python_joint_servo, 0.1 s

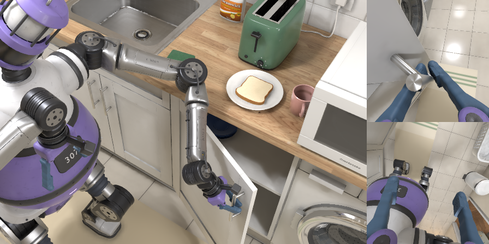R joints 126 35 -83 112 -52 103 -97, 331 -128 1142, 0 0 -100, 0 -100 0, 100. L joints 77 30 -103 83 37 -68 97, 643 221 755, 59 26 -77, 41 -91 1, 3. Torso joints 167. Camera 885 -450 1985, -36 54 -76, 83 56 0
right.servo_j([2.191, 0.611, -1.449, 1.955, -0.904, 1.791, -1.686])
right.gripper.move(0.100)
left.servo_j([1.337, 0.516, -1.793, 1.446, 0.652, -1.190, 1.689])
left.gripper.move(0.003)
torso.move(0.167)

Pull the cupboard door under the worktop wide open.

right.servo_j([2.195, 0.611, -1.447, 1.958, -0.901, 1.791, -1.682])
left.servo_j([1.331, 0.523, -1.795, 1.586, 0.624, -1.202, 1.659])
left.gripper.move(0.000)
